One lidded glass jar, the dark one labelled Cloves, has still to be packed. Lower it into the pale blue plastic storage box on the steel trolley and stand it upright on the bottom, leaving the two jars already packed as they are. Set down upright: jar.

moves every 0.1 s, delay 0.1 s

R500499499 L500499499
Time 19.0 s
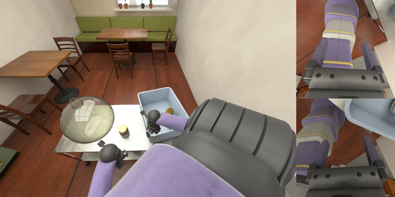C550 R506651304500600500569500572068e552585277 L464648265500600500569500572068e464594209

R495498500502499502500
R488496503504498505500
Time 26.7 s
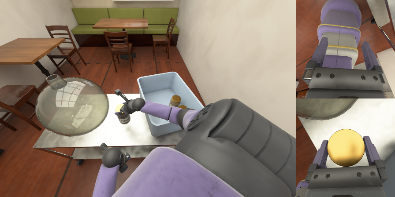C550 R457623330432566532543501590067e537584289 L468647262500600500569500572068e467595205

R519448510501499501500
R521448510
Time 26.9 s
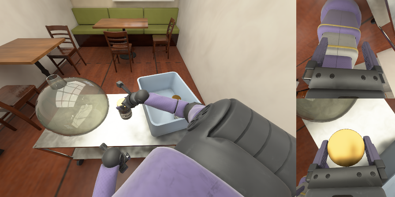C550 R461612333432566531542501591067e543579292 L468648261500600500569500572068e467595205

R523449510
R527451511501502501500
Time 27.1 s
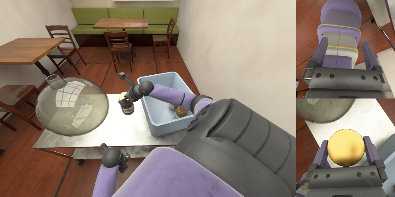C550 R466602335432566531542501591067e548574296 L468648261500600500569500572068e466595205

R532455512501504501500
R538461513502506500500
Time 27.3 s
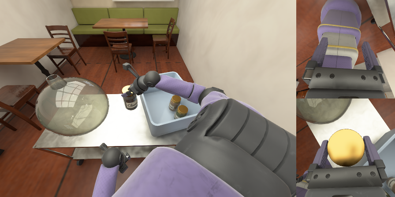C550 R472592338432566532544501590067e554566298 L468648261500600500569500572068e466595205

R542468514502507500500e529467494
R545478514501508501500e524491483
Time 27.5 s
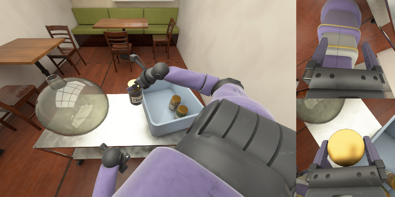C550 R481585341434566536548500588067e561557298 L467648261500600500569500572068e466595205

R549490515501509501500
R550504516501511501500
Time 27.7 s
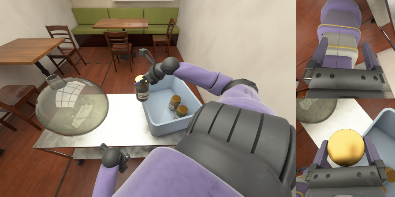C550 R491582344436566539553500585067e566555295 L467648261500600500569500572068e466595205

R547516515501511501500
R540528512501511500500
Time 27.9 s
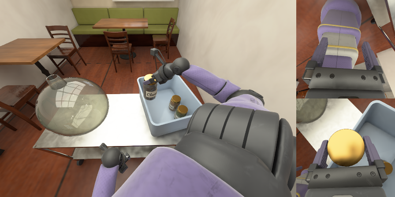C550 R502584348439566545560500580067e569559288 L467647261500600500569500572068e466595205

R533538510500511500500
R525544507500509500500
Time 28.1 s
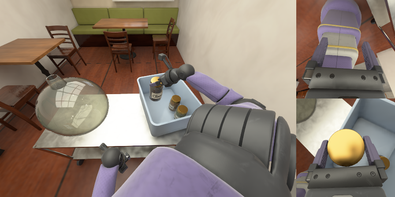C550 R510592351443565550566500575067e571564283 L467647261500600500569500572068e466595205

R519547505500508500500
R515548503500508500500
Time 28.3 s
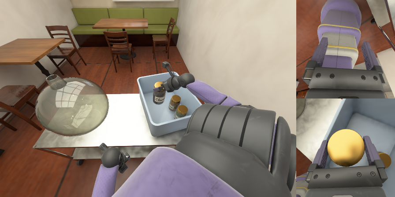C550 R515603353446565554570500571067e570567280 L467647261500600500569500572068e466595205

R512550501500507500500
R508550500499505500500
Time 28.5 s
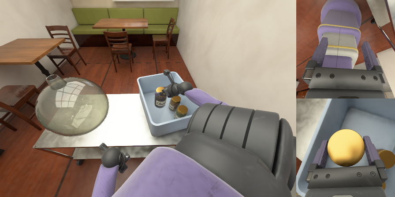C550 R518615354450565557574499567067e568571278 L467647261500600500569500572068e466595205

R506548500499504500500
R504541499500503500500
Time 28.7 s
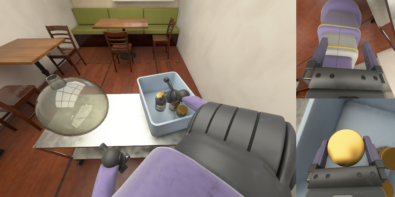C550 R519626354451565558576500564067e565575278 L467647261500600500569500572068e466595205

R503533498500502500500
R502523498
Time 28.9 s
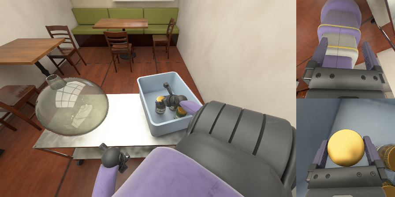C550 R519636354452565559578500563067e560578279 L467647261500600500569500572068e466595205

R502515499500501500500
R501509499
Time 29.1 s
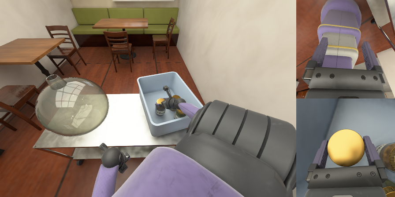C550 R520641354453565559578500563067e557581279 L467647261500600500569500572068e466595205

R500505499
R500501499
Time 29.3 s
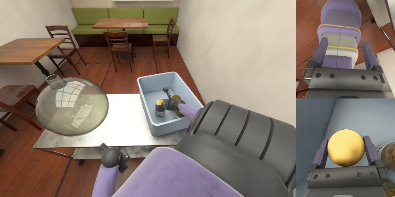C550 R520643354453565559578500562067e554582279 L467647261500600500569500572068e466595205

hold
hold
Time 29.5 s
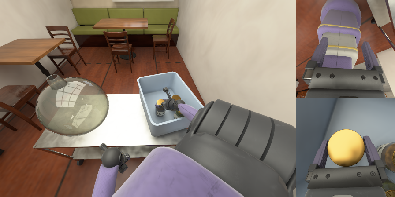C550 R520643355453565560578500562067e553583280 L467648262500600500569500572068e466595206

hold
R500497499500500500500
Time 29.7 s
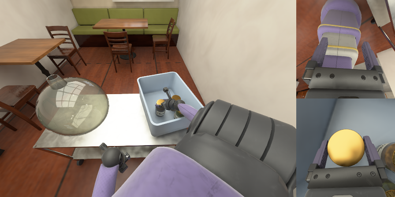C550 R520643355453565559578500562067e553583280 L467648262500600500569500572068e466595206

hold
hold
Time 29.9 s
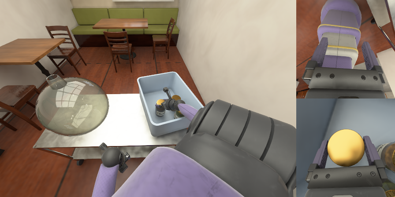C550 R520643355453565559578500562067e554583280 L467648262500600500569500572068e466595206

hold
hold
R500499498501500500510
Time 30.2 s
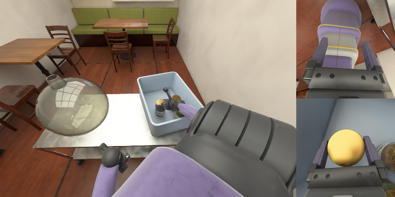C550 R520643355453565559578500562067e554583280 L467647262500600500569500572068e466595205

hold
R500497499500500500500
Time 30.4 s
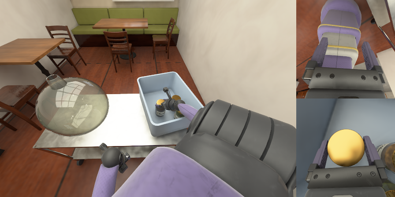C550 R520643355453565560578500562067e554583280 L467647262500600500569500572068e466595205

R500490499499500499500
R501480498499500499500
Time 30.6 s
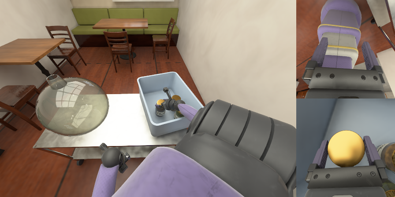C550 R520643355453565560578500562068e554583280 L467648262500600500569500572068e466595206

R501466496
R502455494
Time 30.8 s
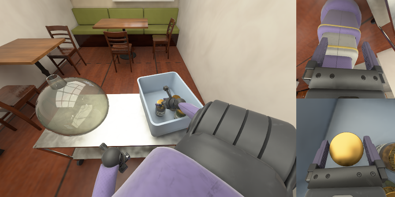C550 R520639355453566559578500562068e558580280 L467648262500600500569500572068e466595205

R502450493e523484491
R503451493e518487491
